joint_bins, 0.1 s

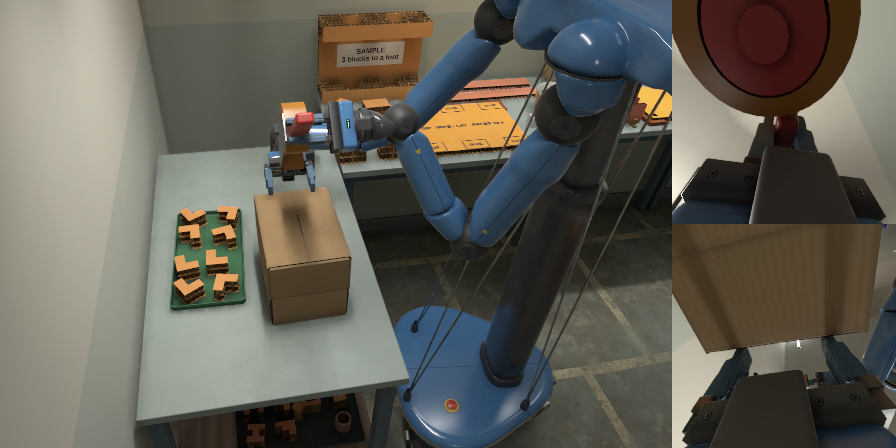R joints 5 29 60 88 -101 88, 577 -38 208, -10 99 -3, -100 -10 0, 94. L joints -26 11 138 -38 -65 -116, 570 114 462, 99 14 0, -10 70 -71, 26. Torso joints 714. Base. Camera 567 1056 1048, -7 -75 -66, -100 7 3

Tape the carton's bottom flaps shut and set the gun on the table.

128 128 128 128 128 128 255 119 126 119 114 132 142 0 128 128 128 128
